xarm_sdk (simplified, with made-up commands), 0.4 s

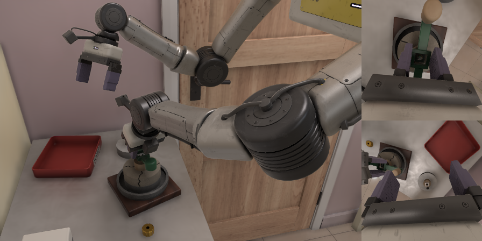R 565 -286 284, 37 29 -88, 61 -79 0, 94. L 485 -144 141, 11 -47 -88, -97 -23 0, 34. Base. Camera 592 510 611, -28 -82 -51, -95 32 0
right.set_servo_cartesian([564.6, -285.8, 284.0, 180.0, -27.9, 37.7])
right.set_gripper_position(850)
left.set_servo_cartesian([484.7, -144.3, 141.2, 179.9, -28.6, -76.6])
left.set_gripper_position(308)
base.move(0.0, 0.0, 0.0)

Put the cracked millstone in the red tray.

right.set_servo_cartesian([557.4, -272.1, 273.2, 180.1, -28.1, 37.9])
right.set_gripper_position(524)
left.set_servo_cartesian([461.8, -92.9, 179.9, 180.2, -28.0, -68.6])
left.set_gripper_position(248)
base.move(-0.2, 0.0, 0.0)
